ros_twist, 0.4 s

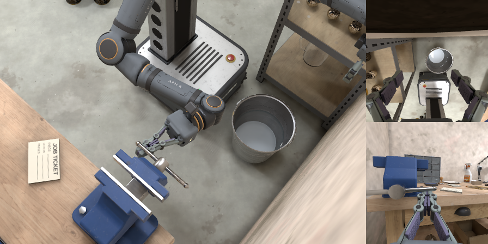R 360 -630 913, -17 -95 26, -98 18 0, 0. L 622 73 715, 0 0 -100, 0 -100 0, 106. Camera 631 -816 1795, -26 32 -91, 75 66 2

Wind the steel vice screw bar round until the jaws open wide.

right_twist: {linear: {x: 0.172, y: 0.007, z: 0.124}, angular: {x: 0.00, y: 0.00, z: 0.00}}
right_gripper: {position: 0.000}
left_twist: {linear: {x: 0.001, y: 0.005, z: 0.000}, angular: {x: 0.00, y: 0.00, z: 0.00}}
left_gripper: {position: 0.106}
